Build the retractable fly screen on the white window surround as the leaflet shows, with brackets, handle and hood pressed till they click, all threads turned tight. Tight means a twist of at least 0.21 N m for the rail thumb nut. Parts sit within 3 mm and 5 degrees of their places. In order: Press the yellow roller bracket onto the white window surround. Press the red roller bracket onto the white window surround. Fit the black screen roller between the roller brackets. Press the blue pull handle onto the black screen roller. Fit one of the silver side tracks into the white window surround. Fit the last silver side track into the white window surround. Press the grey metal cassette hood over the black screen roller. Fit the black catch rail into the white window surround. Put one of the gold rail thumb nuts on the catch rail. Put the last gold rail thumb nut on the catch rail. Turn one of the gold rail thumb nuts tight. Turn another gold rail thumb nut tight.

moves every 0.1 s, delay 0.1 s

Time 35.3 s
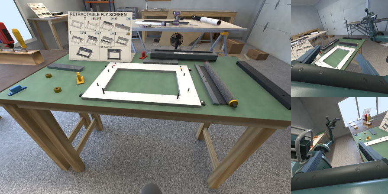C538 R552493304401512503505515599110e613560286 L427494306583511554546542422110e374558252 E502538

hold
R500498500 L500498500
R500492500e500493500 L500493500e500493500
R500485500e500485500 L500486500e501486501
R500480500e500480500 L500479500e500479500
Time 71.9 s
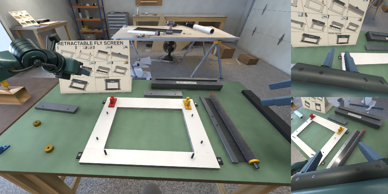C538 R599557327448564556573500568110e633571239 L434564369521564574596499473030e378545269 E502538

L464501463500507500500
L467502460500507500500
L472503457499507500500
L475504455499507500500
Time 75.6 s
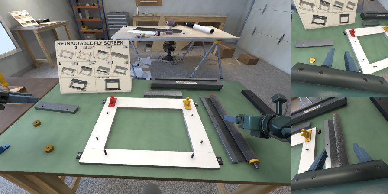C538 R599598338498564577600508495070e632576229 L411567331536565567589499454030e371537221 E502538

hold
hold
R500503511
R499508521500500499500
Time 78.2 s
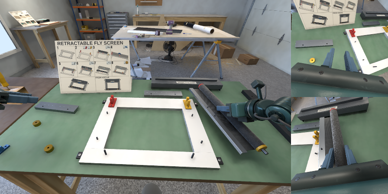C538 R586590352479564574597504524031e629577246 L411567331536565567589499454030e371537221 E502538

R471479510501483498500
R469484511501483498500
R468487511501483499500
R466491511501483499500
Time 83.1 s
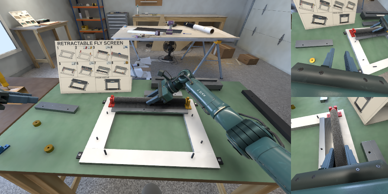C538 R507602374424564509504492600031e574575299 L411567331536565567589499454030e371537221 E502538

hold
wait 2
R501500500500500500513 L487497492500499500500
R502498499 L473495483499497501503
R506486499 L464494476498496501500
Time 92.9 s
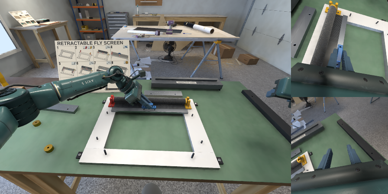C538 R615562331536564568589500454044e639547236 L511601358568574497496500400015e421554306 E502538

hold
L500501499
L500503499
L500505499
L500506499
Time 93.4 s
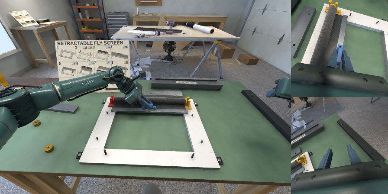C538 R615562331536564568589500454044e639547236 L511602358568574497496500400015e421555306 E502538

L500505500
L500505500
L499507500
L500507500
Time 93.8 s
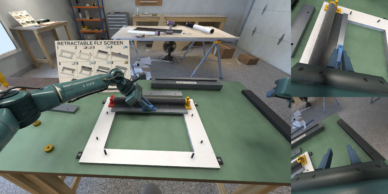C538 R615562331536564568589500454044e639547236 L511604358568573497496500400015e421556306 E502538

L499507500
L499509500
L499511500
L499514500
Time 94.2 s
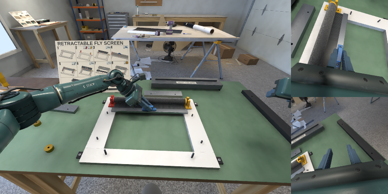C538 R615562331536564568589500454044e639547236 L512604358569573497496500400015e421556306 E502538

L499516500
L499517500
L499519500
L500502502500500500500
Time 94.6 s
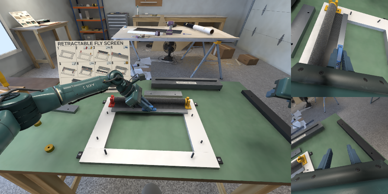C538 R615562331536564568589500454044e639547236 L512605358570572497496501400015e421557306 E502538

L500502501500500502500
hold
hold
hold
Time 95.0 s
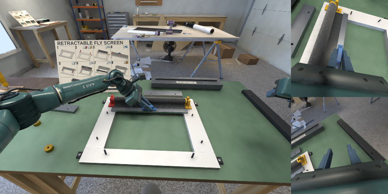C538 R615562331536564568589500454044e639547236 L511604358569573497496501400015e421557305 E502538

hold
L500500500500500500500
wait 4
L500500500500500500519
hold
hold
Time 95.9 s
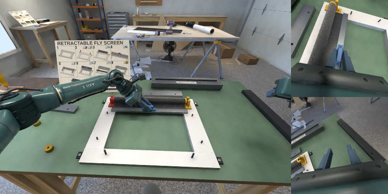C538 R615562331536564568589500454044e639547236 L511604358569573497496501400027e421557305 E502538

hold
hold
hold
L497495500500500501500
L490483500
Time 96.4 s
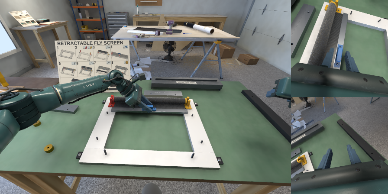C538 R615562331536564568589500454044e639547236 L511604358568573497496501400034e421556305 E502538

L484478500500496501500
L482482502500489501500
L482489504500484500500
L480494505500482500500
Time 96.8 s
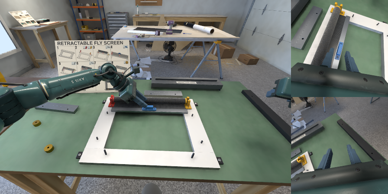C538 R615562331536564568589500454044e639547236 L503596359567574508510501401034e412551302 E502538

L478495505500481500500
L477495505500482500500
L477495505500482500500
L476496505500482501500
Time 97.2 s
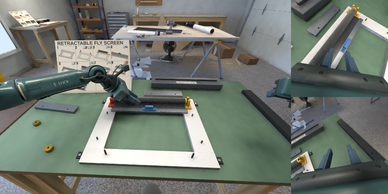C538 R615562331536564568589500454044e639547236 L493594361562574527538501408034e402546297 E502538

L476497504500482501500
L476498504499482500500
L476498504500481500504
L476498504500481500500
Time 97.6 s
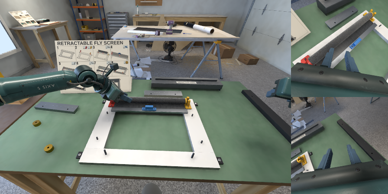C538 R615562331536564568589500454044e639547236 L483592363552574543562501422036e396542292 E502538

L476498504500482500504
L475499504500482501500
L475499504500481500503
L475500504500481500500e493497493
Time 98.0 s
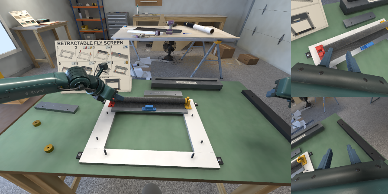C538 R615562331536564568589500454044e639547236 L472591365538574556582502442043e392541288 E502538

L474501503499482500500
L474500503499482500500
L474500503500481501505
L475500502500481501500
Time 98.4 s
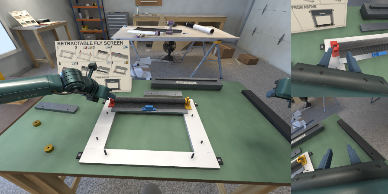C538 R615562331536564568589500454044e639547236 L460592366520574564595502468048e389541285 E502538

L475500502500482500503
L474500502500482500500
L475500502500482500503
L475500502500482500500
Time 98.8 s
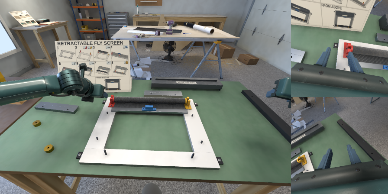C538 R615562331536564568589500454044e639547236 L449591367502574567600502495054e388542284 E502538

L474500501500482501503e501498501
L474501501500481501500e501497501
L475501501500482500500e502498502
L475501501500482500500
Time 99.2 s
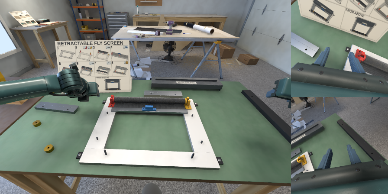C538 R615562331536564568589500454044e639547236 L437591368483574565597502523057e389541284 E502538

L475502500500482500505
L475503500500482500500
L476503500500481500503
L477503499500481501500
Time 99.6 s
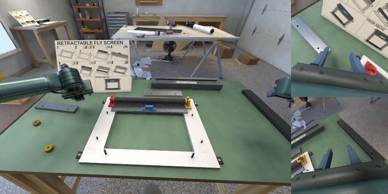C538 R615562331536564568589500454044e639547236 L426592368465574558587501550065e390541286 E502538

L477504499500482501500
L476505500500482500500
L476505499500482500500
L477506499500482500500
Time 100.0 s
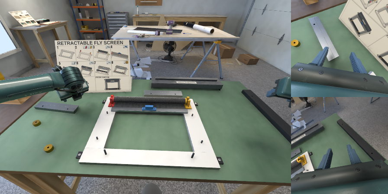C538 R615562331536564568589500454044e639547236 L416594368450573546569502572065e392543288 E502538

L478506499500482500500
L478507498500482500500
L478508498500482500500
L478508499500482500500e507501506
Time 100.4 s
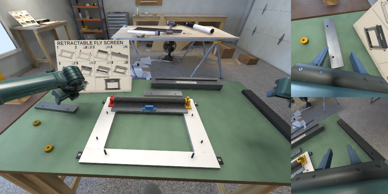C538 R615562331536564568589500454044e639547236 L405598367439574530546502589065e394545290 E502538

L479508499501482500500
L480508498501483500500
L483508498500485500500
L488506499500489500500
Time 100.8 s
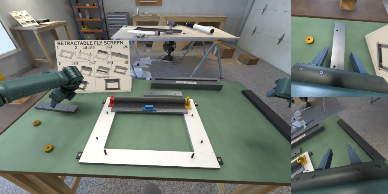C538 R615562331536564568589500454044e639547236 L397601367434573514522501598065e398546293 E502538

L493503499500493500500
L497501499
hold
hold
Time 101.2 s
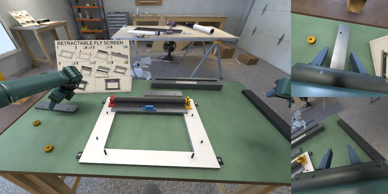C538 R615562331536564568589500454044e639547236 L395602366433574510516501599065e399547294 E502538

L494506503
L489513505
L489516505
L491516504
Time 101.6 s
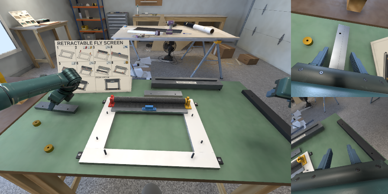C538 R615562331536564568589500454044e639547236 L391607368433573510516501599065e400549294 E502538

L494513502
L496511501
L498506501
L499502500
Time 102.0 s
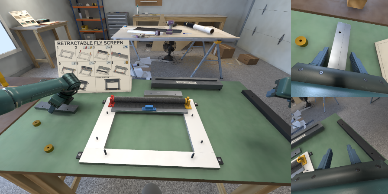C538 R615562331536564568589500454044e639547236 L389611369433573510516501599065e400551295 E502538

L499501500500500500460
L499501500500500500460
L499501499500500500460
L499501499500500500460
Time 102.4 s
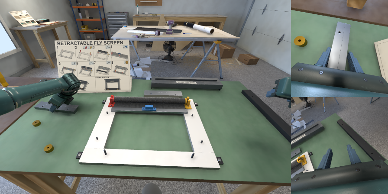C538 R615562331536564568589500454044e639547236 L389611369433573511516500599046e400551294 E502538

L500501499500500500490
L500501500500500500490
L500501500500500500490
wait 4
L503491498500502500500
L506481496500505500500
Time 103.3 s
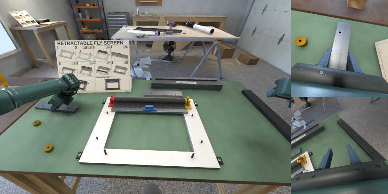C538 R615562331536564568589500454044e639547236 L389611368433573511517500599045e399550294 E502538

L512477494500511500500
L517480491499515500500
L520483489500517500500
L521486488500517500500
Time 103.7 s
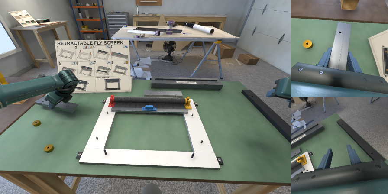C538 R615562331536564568589500454044e639547236 L395602365436573523535501594045e392546287 E502538

L521489488500517500500
L522492487499518499500
L524494486499518500500
L525497486500517500500e490494488
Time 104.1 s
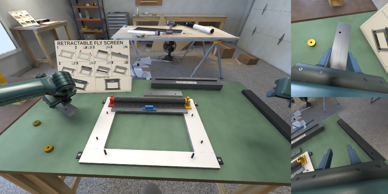C538 R615562331536564568589500454044e639547236 L405597359445574539559501581045e386544281 E502538

L525500486500517500500
L525500485500517500500
L526500484500518500500
L526500484500518500500
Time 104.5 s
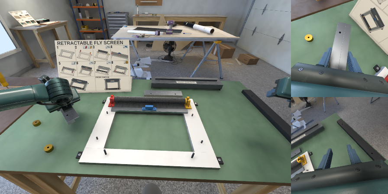C538 R615562331536564568589500454044e639547236 L417597352458574553578500562045e382543275 E502538

L526500485500517499500
L526501485499517499500
L526502484499518500500
L526502484500518500500
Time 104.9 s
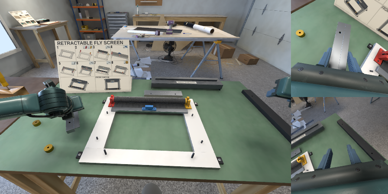C538 R615562331536564568589500454044e639547236 L428597345474574562592500539045e379543271 E502538

L526503484500517500500
L526504484500517500500
L525505484500517500500e498500495
L523505485500516500500e498498496
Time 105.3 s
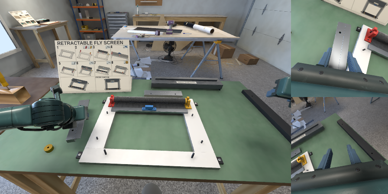C538 R615562331536564568589500454044e639547236 L440598338491574567599500512045e378544268 E502538

L518503489500512500500
L512503492500508499500
L506502496500504499500
hold
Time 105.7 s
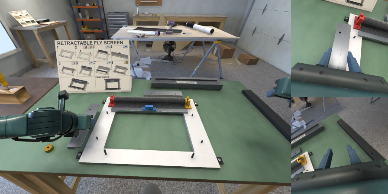C538 R615562331536564568589500454044e639547236 L447600333503574567600500496045e377544267 E502538

hold
L512500505
L524500509
L529501511500501501500
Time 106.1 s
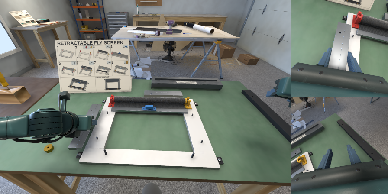C538 R615562331536564568589500454044e639547236 L451600335503574567600500496045e381545274 E502538

L528501511
L520504508
L511508504
L504506501
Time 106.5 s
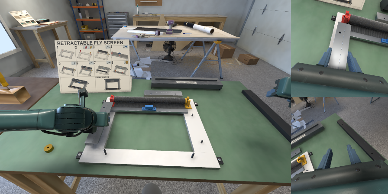C538 R615562331536564568589500454044e639547236 L461602338503574567600500495045e388547283 E502538

hold
hold
L500500500
L500502500
L500504501
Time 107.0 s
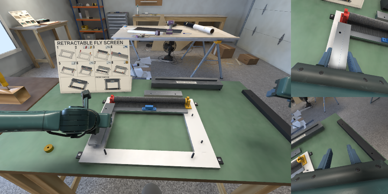C538 R615562331536564568589500454044e639547236 L462603339503574567600500495045e388547283 E502538

L500505501501500500500
L500505500
L500505499e501499501
L500505500
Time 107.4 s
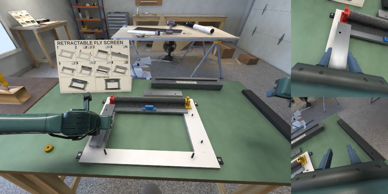C538 R615562331536564568589500454044e639547236 L462606339503573568600500495045e388548284 E502538

L500505500
L500506500
L500505500
L500506500
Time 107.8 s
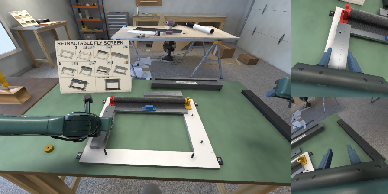C538 R615562331536564568589500454044e639547236 L462607339504573568600500495045e389549284 E502538

L500500500
hold
hold
hold
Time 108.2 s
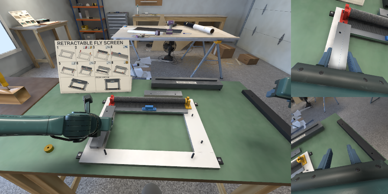C538 R615562331536564568589500454044e639547236 L462607339503573568600500495045e389549284 E502538

hold
hold
L500500500500500500519
hold
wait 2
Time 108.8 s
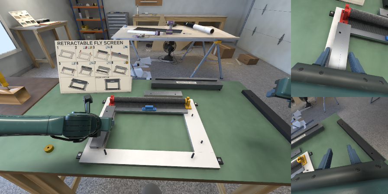C538 R615562331536564568589500454044e639547236 L462607339503573568600500495064e389549284 E502538

hold
L500491498
L500479495
L502472496500504500500
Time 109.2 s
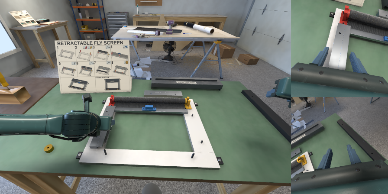C538 R615562331536564568589500454044e639547236 L462603338503573568600500495064e388547283 E502538

L504471501500510500500
L506472506500515499500
L507473508500516499500e492483488
L508478512500516500500
